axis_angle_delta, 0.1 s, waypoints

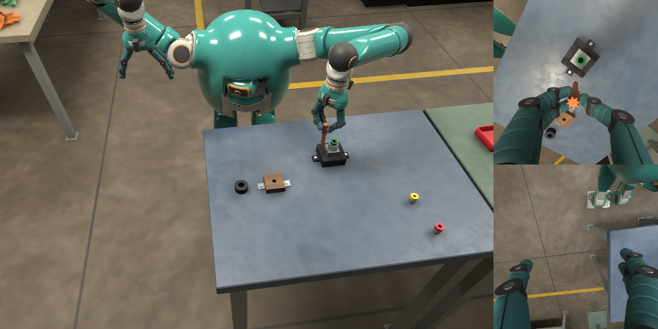R 305 -317 253, 0 0 -100, 0 100 0, 126, tips 0 -75 146, 12 74 147, -12 74 147. L 486 221 169, 0 -1 -100, 78 63 0, 7, tips 0 12 145, 12 -12 146, -12 -12 146. Base. Camera 1278 -59 912, -66 3 -75, 5 100 0

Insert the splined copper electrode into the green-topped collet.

right position: 0.0 0.0 0.0; rotation: -0.95 0.29 -0.09 0.1
left position: -2.3 4.4 -0.2; rotation: -0.64 -0.77 -0.07 0.4; gripper: 0.0; thumb: 0.0 -1.0 -0.4; index: 0.0 0.7 -0.3; middle: 0.0 0.8 -0.3
